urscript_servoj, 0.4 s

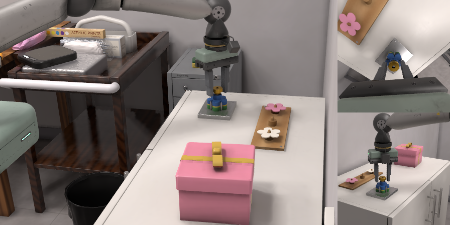R joints -71 77 -64 56 -116 -77 65, 511 501 66, 0 0 -100, -69 -72 0, 38. Torso joints 532. Camera 778 -790 578, -28 87 -40, 96 28 -5
servoj([-1.2447, 1.3392, -1.1243, 0.9841, -2.0196, -1.3475, 1.1282])
rq_move(167)
set_torso([0.532])

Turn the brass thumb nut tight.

servoj([-1.2207, 1.2998, -1.0275, 0.9793, -2.1173, -1.3064, 0.2517])
